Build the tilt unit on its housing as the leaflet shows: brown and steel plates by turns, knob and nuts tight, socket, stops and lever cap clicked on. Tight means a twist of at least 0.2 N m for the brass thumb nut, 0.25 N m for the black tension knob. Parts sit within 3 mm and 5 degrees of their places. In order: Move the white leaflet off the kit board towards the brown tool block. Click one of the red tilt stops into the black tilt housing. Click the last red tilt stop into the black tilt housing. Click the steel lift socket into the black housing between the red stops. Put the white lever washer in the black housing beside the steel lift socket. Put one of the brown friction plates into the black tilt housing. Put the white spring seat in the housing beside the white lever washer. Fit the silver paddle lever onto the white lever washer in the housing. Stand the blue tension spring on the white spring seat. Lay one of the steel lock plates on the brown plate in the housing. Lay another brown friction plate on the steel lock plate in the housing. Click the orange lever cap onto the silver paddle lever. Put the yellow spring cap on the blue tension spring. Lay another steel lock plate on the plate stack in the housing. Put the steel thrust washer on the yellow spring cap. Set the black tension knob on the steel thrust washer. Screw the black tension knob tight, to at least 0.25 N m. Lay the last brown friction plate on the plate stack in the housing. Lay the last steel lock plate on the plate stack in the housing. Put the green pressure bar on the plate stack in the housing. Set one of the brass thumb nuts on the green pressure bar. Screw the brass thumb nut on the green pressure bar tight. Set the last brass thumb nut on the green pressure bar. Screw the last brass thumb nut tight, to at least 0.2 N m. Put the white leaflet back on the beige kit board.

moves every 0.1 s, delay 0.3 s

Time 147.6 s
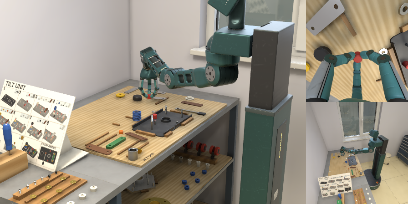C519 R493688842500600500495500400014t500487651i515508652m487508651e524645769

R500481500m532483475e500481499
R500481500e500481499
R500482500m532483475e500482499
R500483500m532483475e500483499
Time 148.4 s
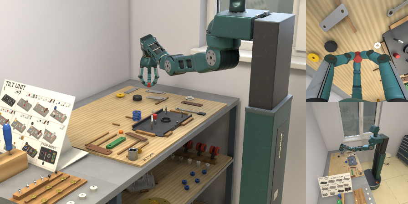C519 R493673842500600500495500400014t500487651i515508652m487508651e524629769

R500482499m532483475e500482499
R500480500m532483475e500481499
R500481500m532484475e500481500
R500481500m532484475e500481500
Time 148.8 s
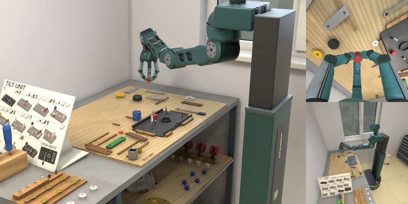C519 R493664842500600500495500400014t500487651i515508652m487508651e524621769

R500481500m532484475e500481499
R500481500m532484475e500481499
R500481500i466480471m532484475e500481499
R500481500m532484475e500481500
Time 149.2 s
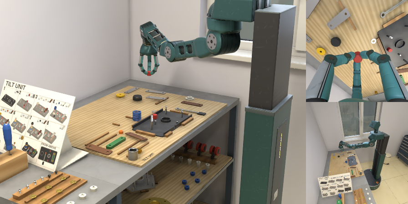C519 R493657842500600500495500400014t500487651i515508652m487508651e524613769

R500482500m532484475e500482499
R500481500m532484475e500482499
R500482500m532484475e500482499
R500481500m532484475e500481500
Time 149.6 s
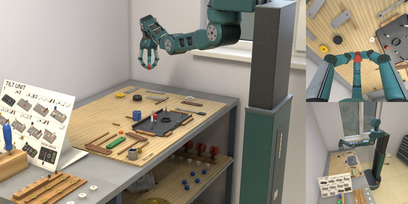C519 R493649842500600500495500400014t500487651i515508652m487508651e524605769

R500482499t501526483m532484475e500482499
R500482500t501526483m533484475e500481499
R500484500t501523485i468482474m530486478e500482499
R500488500t501518490i474485482m524490486e500485499
